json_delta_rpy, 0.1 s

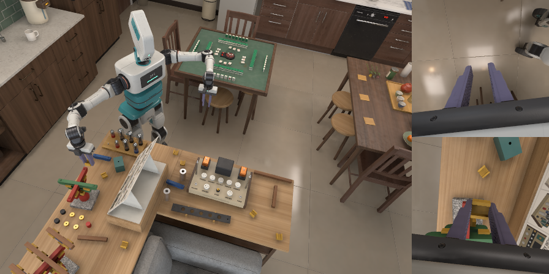R 336 -690 240, 5 4 -100, 89 45 7, 33. L 490 200 189, 0 0 -100, -88 -47 0, 32. Base. Camera 1336 -1050 1605, -35 54 -76, 78 62 9

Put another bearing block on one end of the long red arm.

{"right": {"position": {"x": -0.6, "y": -13.3, "z": -0.1}, "rotation": {"roll": -0.2, "pitch": 0.9, "yaw": 1.0}, "grip": 0.16}}
